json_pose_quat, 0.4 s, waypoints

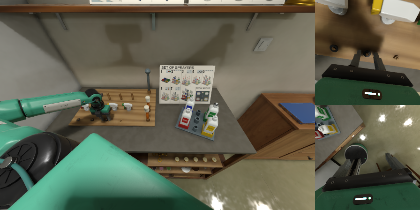R 452 -365 1293, 0 0 -100, 0 -100 0, 110. L 335 572 891, -1 0 -100, 48 -88 -1, 40. Base. Head 29 46. Camera 124 40 1488, 61 34 -72, 49 -87 0
{"right": {"position": [0.452, -0.365, 1.293], "rotation": [0.000, 1.000, 0.000, -0.001], "gripper": 0.110}, "left": {"position": [0.335, 0.572, 0.891], "rotation": [0.003, -0.969, -0.245, 0.002], "gripper": 0.040}, "base": [0.000, 0.000, 0.000], "head": [0.508, 0.799]}

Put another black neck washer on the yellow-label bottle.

{"right": {"position": [0.451, -0.366, 1.293], "rotation": [-0.001, 1.000, 0.000, -0.002]}, "left": {"position": [0.335, 0.572, 0.888], "rotation": [0.003, -0.969, -0.245, 0.001], "gripper": 0.021}}
